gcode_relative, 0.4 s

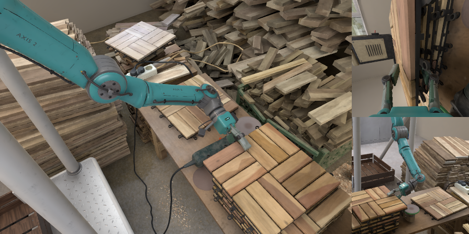R 852 -269 134, -1 -94 -34, 0 34 -94, 53. Camera 424 -606 882, 32 59 -74, 84 -54 -7

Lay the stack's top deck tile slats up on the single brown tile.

G91 G1 X-0.4 Y-0.5 Z-0.1 A0.0 B0.0 C0.0 S0.4
